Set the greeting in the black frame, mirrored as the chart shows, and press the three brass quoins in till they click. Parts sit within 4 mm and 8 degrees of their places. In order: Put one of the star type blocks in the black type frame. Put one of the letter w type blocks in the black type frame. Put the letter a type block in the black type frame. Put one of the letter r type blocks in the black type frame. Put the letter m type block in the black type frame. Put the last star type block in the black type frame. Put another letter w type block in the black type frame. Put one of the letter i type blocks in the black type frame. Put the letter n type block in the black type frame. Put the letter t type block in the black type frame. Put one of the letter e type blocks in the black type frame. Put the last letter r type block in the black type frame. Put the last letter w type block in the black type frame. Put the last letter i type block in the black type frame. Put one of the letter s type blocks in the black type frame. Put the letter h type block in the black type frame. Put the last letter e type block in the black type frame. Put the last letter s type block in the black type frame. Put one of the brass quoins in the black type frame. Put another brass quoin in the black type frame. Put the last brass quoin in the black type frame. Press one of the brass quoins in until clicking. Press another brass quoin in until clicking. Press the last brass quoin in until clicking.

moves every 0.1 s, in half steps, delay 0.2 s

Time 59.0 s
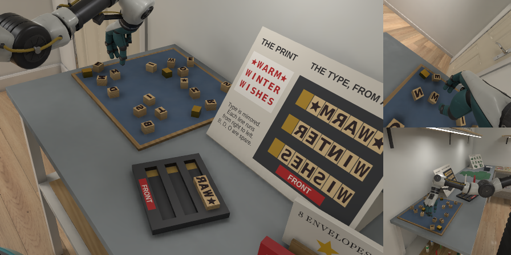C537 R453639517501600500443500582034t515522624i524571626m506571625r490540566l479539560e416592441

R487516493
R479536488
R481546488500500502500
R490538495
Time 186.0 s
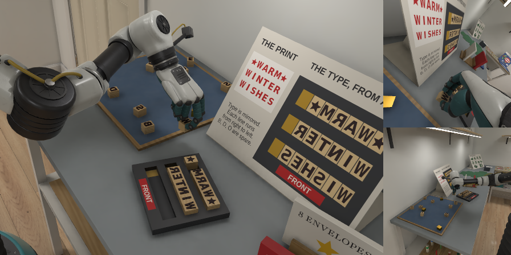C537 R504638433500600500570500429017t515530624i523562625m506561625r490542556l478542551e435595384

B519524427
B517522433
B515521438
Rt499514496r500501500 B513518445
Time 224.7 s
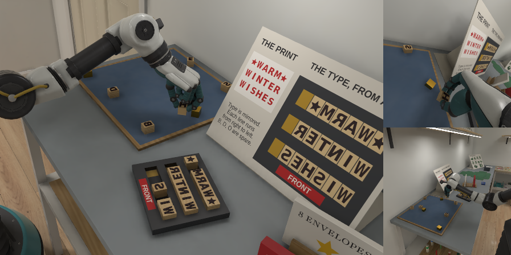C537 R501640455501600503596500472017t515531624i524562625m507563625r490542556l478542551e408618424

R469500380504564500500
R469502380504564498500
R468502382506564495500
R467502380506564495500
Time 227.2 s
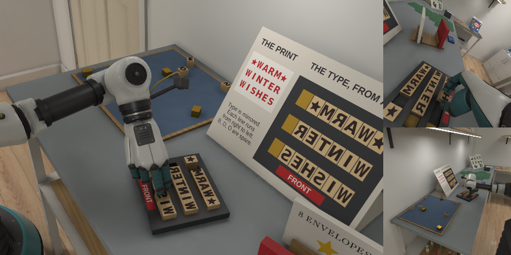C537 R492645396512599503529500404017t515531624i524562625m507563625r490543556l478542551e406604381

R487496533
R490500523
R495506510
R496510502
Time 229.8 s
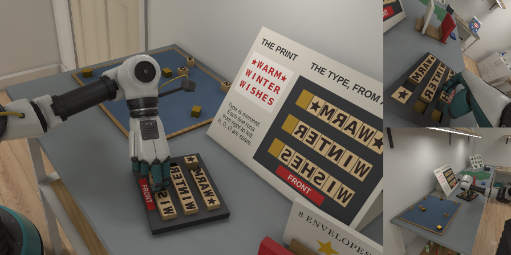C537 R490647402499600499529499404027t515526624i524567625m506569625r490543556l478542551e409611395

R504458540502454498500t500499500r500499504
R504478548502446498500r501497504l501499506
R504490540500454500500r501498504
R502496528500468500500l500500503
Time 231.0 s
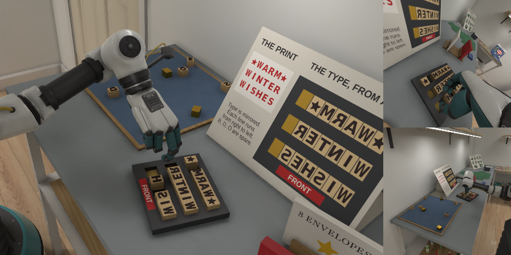C537 R492638413500600500568500426028t515525624i524568625m506568625r490540566l479539560e408609390

B499499511
B498497523
B498495536
B497494547
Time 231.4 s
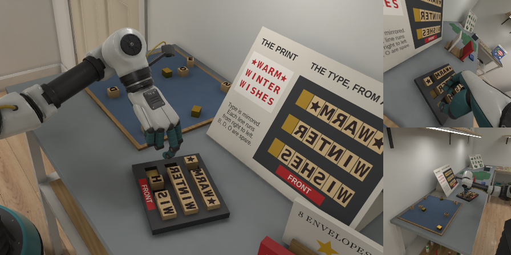C537 R493638419500600500570500429028t515525624i524568625m506568625r490540566l479539560e410609392

B497494556
B496493565
B496491570
B495490575
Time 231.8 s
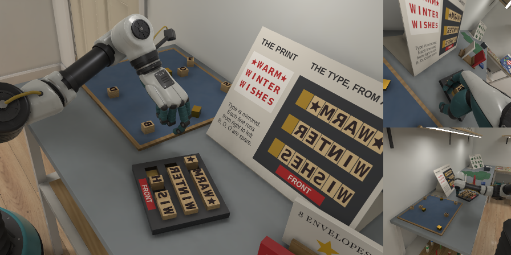C537 R497638445500600500581500441028t515525624i524568625m506568625r490540566l479539560e419609405

B495491577
B496491577
B496491575
B496491572
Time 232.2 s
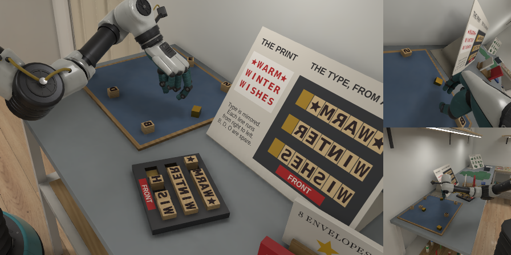C537 R495638482500600500592500461028t515525624i524568625m506568625r490540566l479539560e428609426

B496492565
B496493557
B497494548
B498496538
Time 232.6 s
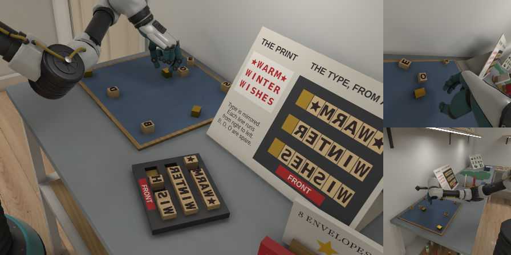C537 R486638513500600500598500480028t515525624i524568625m506568625r490540566l479539560e432609445

B499497525
B499499512
hold
hold
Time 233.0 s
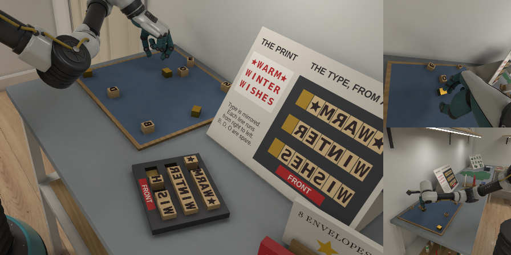C537 R481638526500600500599500488028t515525624i524568625m506568625r490540566l479539560e432610453

hold
hold
R502496502
R523496512504494500500
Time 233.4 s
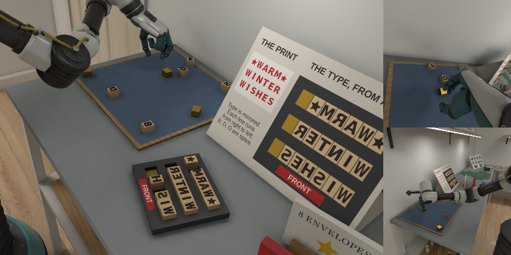C537 R481638526500600500599500488028t515525624i524568625m506568625r490540566l479539560e432609453

R546496524508490499500
R574494538514486499500
R588492546516486499500
R582492543514488499500
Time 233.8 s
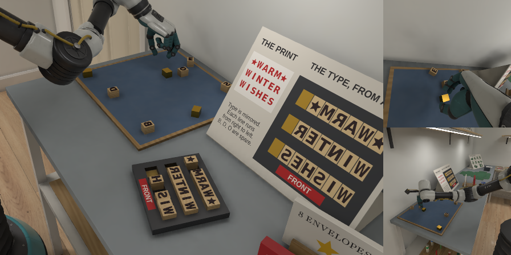C537 R490638531500600505600500494028t515525624i524568625m506568625r490540566l479539560e433607456

R563494535512490499500
R538494521510494497500
R517496509
R504496502
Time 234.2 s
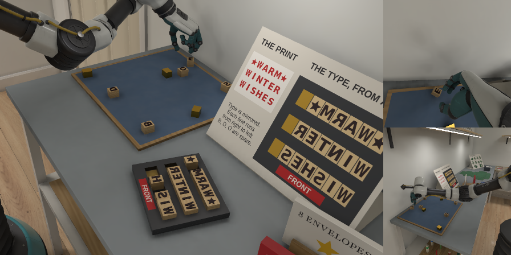C537 R504638538499599513600501501028t515525624i524568625m506568625r490540566l479539560e433604465

hold
hold
hold
R507516505
R515536513
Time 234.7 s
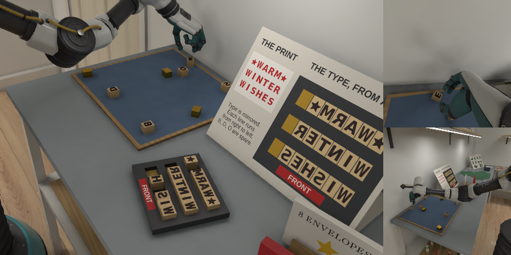C537 R505638539500599514600500501028t515525624i524568625m506568625r490540566l479539560e433604466

R513542513
R507536507
R502526500
R498518498
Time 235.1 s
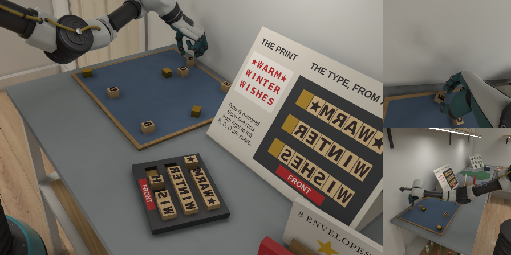C537 R508645541500599514600500501028t515525624i524568625m506568625r490540566l479539560e429604473

R498508496
hold
R498498498
hold
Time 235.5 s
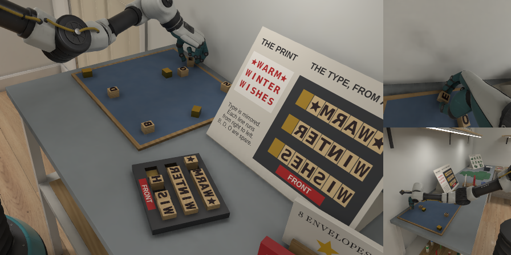C537 R508649542500599514600500501028t515525624i524568625m506568625r490540566l479539560e429605473

hold
hold
Rt500504500i500495500m500495500
hold
Rt500504500i500495500m500495500
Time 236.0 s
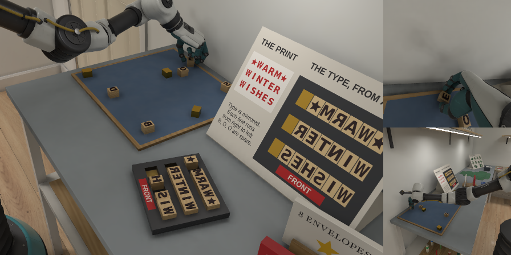C537 R508649542500599514600500501027t515526624i524568625m506567625r490540566l479539560e428605473

Rt500504500i500495500m500495500
Rt500499500i500495500m500495500
Rt500501499i500499499m500499499
Rt500508498i499498499m500498498r500500499l500500499
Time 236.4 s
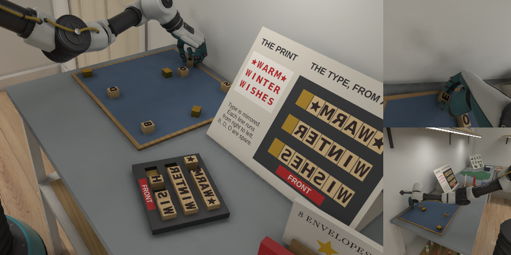C537 R508649542500599514600500501019t515528625i524562626m506562626r490540566l479539560e428605473

Rt501515496i499497498m500497497r500500497l500500497
R496486496t501516496i499495498m499495498l501500497
R493470495t501514496i499493498m499493498r500500497
R487456489t501512497r500500497l501501497
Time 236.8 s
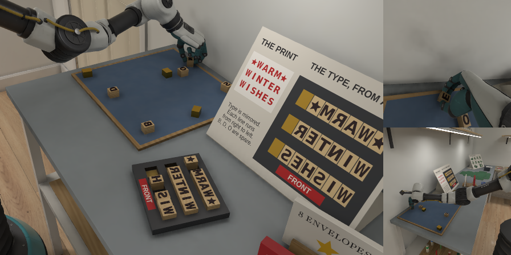C537 R508649542500599514600500501017t515530624i523563625m507562625r490540564l479539557e429605473

R476450480
R468456481498488500500r500500497
R471464489494468501500t501513496r500501497l500500498
R469474495490446499500
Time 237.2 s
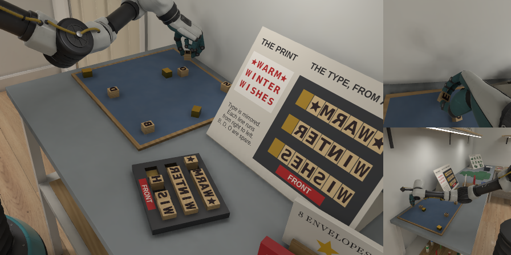C537 R504641539500599513600499504017t515530624i523562625m506562625r490540561l479540555e432605465

R466486497488428497500r500501497l500500498
R461494495488416495500
R459494496490414495500
R457494496494414497500r499501499l500501499
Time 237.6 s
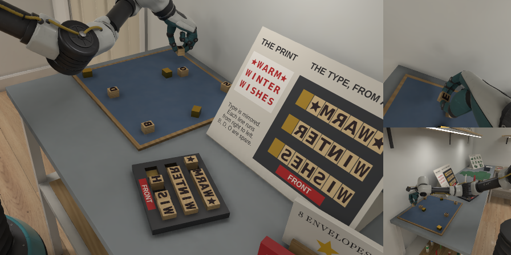C537 R497638538498600504587500549017t515530624i523562625m506562625r490541557l479540552e440599451

R457494496498412496500
R459494494500414498500
R463494495500422500500r500502499l500501499
R465494495502426500500
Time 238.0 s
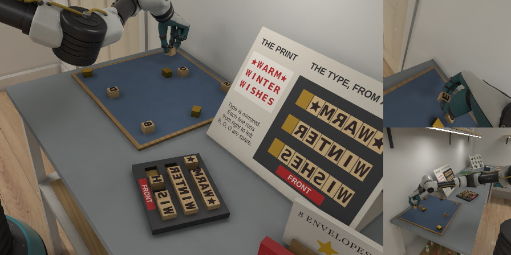C537 R489638537500600499542500591017t515530624i523562625m506562625r490542557l478541552e448583440

R467496495502426500500
R467496493500426500500
R461496495500422502500
R459494496500416502500
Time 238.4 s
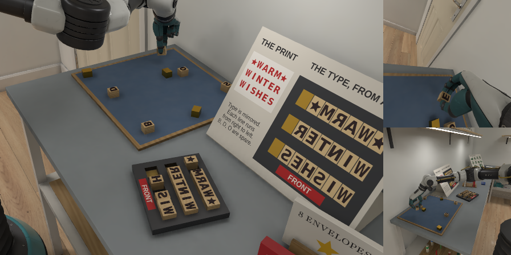C537 R482638536501600500491500600017t515530624i523562625m506562625r490543556l478542551e448580442

R457496496500412500500
R457496496500414500500
R465496495500430500500
R473496494500450500500
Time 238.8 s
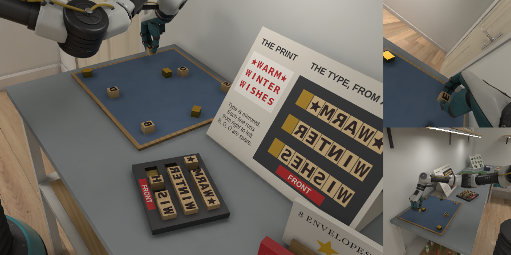C537 R474638536500600500436500577017t515530624i523562625m506562625r490543556l478542551e444590456

R485498493498472498500
R493496495
R498496496500498500500
hold
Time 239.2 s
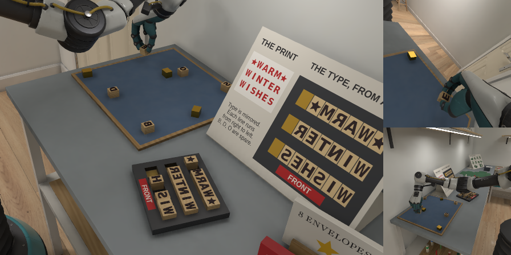C537 R471638535500600500419500559017t515530624i523562625m506562625r490543556l478542551e441592464

hold
B499500498
B497500490
B493501477
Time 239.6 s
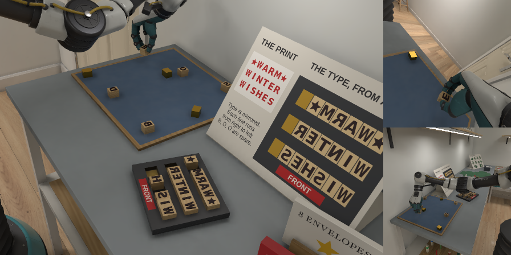C537 R471638535500600500419500559017t515530624i523562625m506562625r490543556l478542551e441592464

B488501463
B484502451
B480502442
B478502434
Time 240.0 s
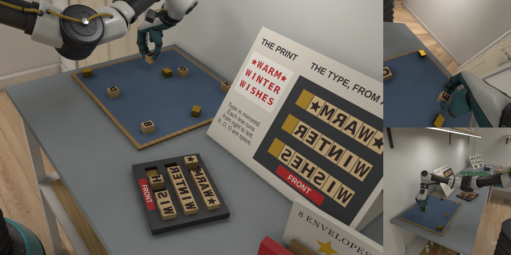C537 R480638515500600500426500567017t515530624i523562625m506562625r490543556l478542551e442592447

B477503429
B476503425
B476503426
B476503427
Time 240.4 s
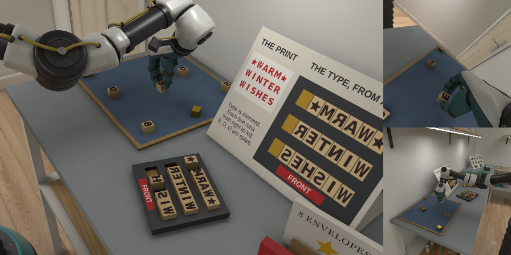C537 R490638471500600500441499581017t515530624i523562625m506562625r490543556l478542551e438592412

B478503433
B481503440
B484502451
B488501463
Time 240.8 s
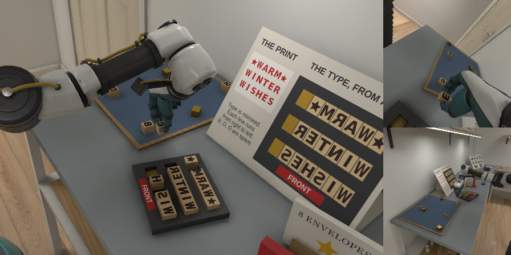C537 R490638427500600501459499591017t515530624i523562625m506562625r490543556l478542551e428592380

B492500476
B497500489
R498498504498500500500
hold
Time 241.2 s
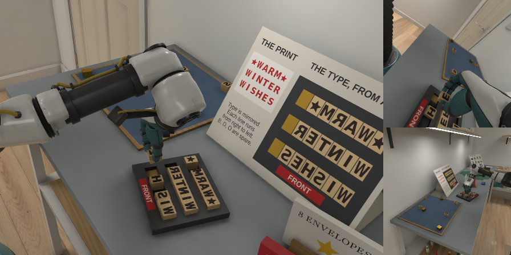C537 R488638410500600501466499594017t515530624i523562625m506562625r490543556l478542551e422592368

hold
R496494498
hold
hold
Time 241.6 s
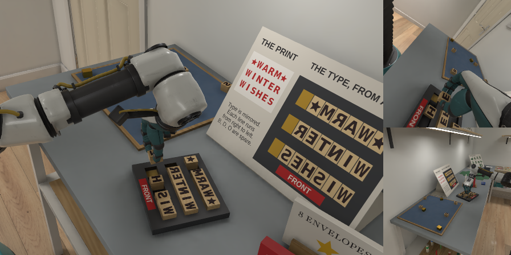C537 R488638411500600500466500594017t515530624i523562625m506562625r490543556l478542551e423592369

hold
hold
R496506496502500500500
R493514493504502500500
R493518491
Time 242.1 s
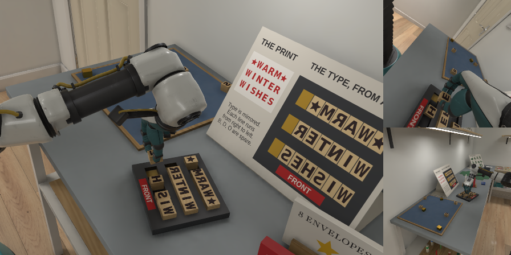C537 R488638411500600500466500594017t515530624i523562625m506562625r490543556l478542551e423592369

R493514493
R496508496
R496502498
R496498498
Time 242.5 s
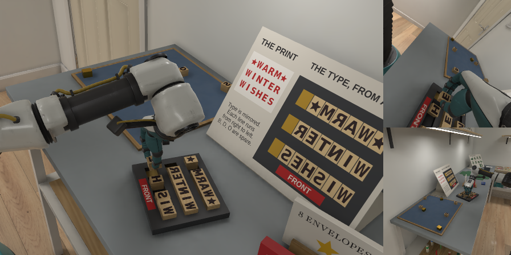C537 R488642409500600502467498594017t515530624i523562625m506562625r490543556l478542551e422593367

hold
hold
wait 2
R496478500
R492464505498500500500
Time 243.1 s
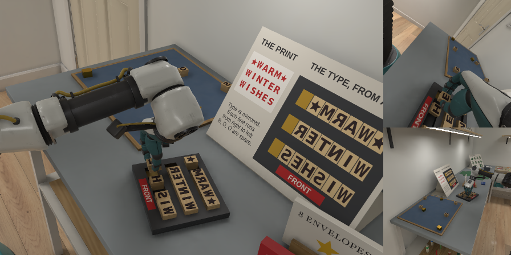C537 R488643409500600502467498594017t515530624i523562625m506562625r490543556l478542551e422593367

R480468526
R466484549
R463494555500498500500
R468496545
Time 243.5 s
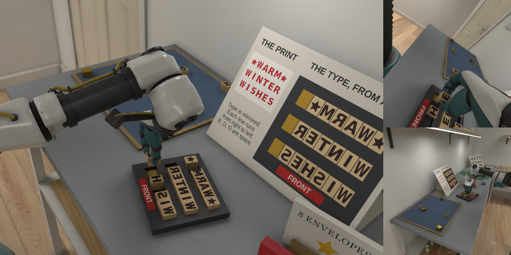C537 R486638412500600501467499594017t515530624i523562625m506562625r490543556l478542551e421593365

R482496526500500500500
R491498509
hold
hold
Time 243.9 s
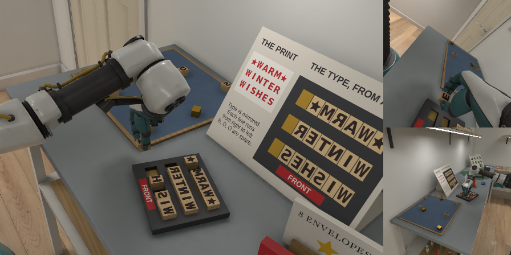C537 R481638420500600500466500594017t515530624i523562625m506562625r490543556l478542551e420595365

hold
B500497499
B498489497
B497480494
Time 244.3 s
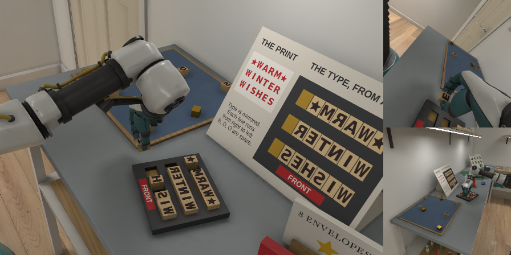C537 R481638420500600500467500594017t515530624i523562625m506562625r490543556l478542551e420595365

R501498494500500500500 B496475492
B497478493
B498488496
hold
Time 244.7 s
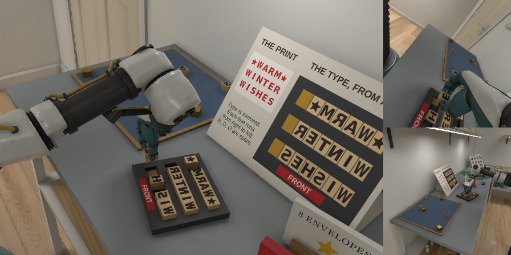C537 R488638409499600500468499595017t515530624i523562625m506562625r490543556l478542551e425595356

hold
hold
hold
hold
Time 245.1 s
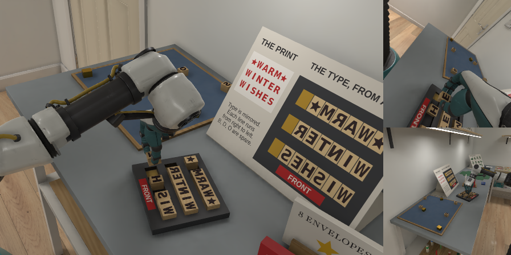C537 R487637409500600500469500595017t515530624i523562625m506562625r490543556l478542551e426595355

hold
R496496500
Rt500512497m500493497
hold
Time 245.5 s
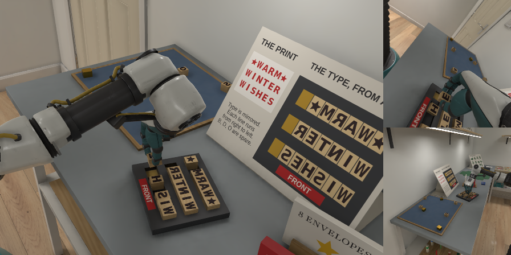C537 R488638409500600500469500595017t515530624i523562625m506562625r490543556l478542551e426595355

hold
R496506500502498500500
R496514500504496500500
R494518503
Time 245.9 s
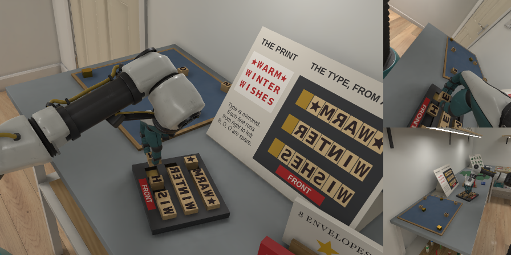C537 R488638409500600501468499595017t514529624i523561625m506562625r490543556l478542551e426595355

R496514502
R496508500
R496502500
hold
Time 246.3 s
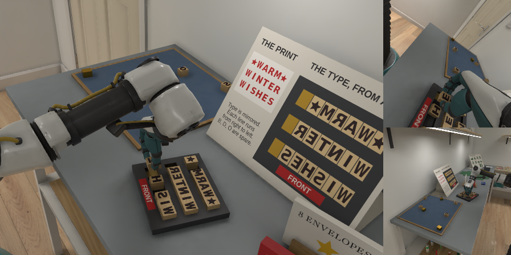C537 R487642409500600502467498594017t514529624i523561625m506562625r490543556l478542551e425597356

hold
hold
R498508500498502500500
R500518498496504500500
R503514486
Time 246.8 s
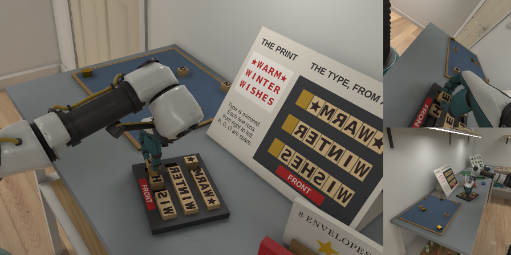C537 R487643409500600501467499595017t514529624i523561625m506562625r490543556l478542551e425597357

R508502471t502513496
R509496465
R506496471
R502496480
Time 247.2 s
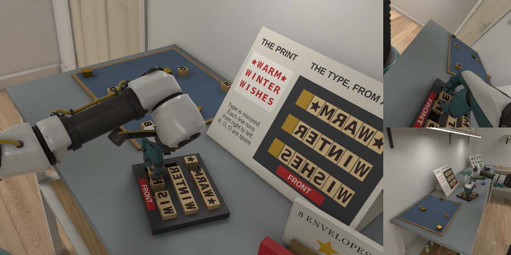C537 R489646405499600500469500595017t515530624i523562625m506562625r490543556l478542551e425597356

R501496486
hold
R496494500
R491494517
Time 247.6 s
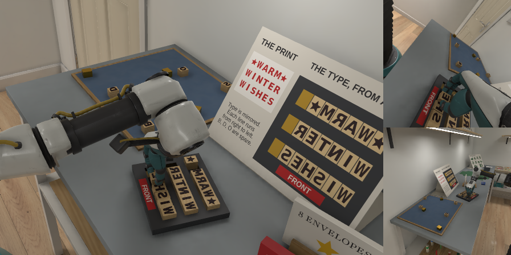C537 R490646402499600500469500595017t515530624i523562625m506561625r490543556l478542551e425595355

R487496529
R487496531
R490498523
R493504513
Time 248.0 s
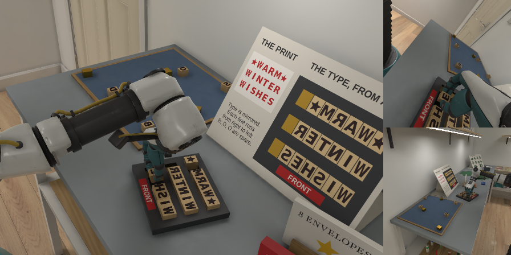C537 R489646406499600500469500595017t515530624i523562625m506561625r490543556l478542551e425597357

R494510503
R492506497
R490502497500502502500
R498500498495502512500
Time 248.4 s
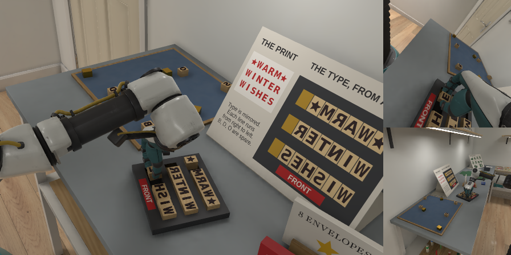C537 R488648408499600500469500595017t515530624i523562625m506561625r490543556l478542551e424598357

R504504500490500525500
R503506506494498521500
R499506506
R496502498498500500500
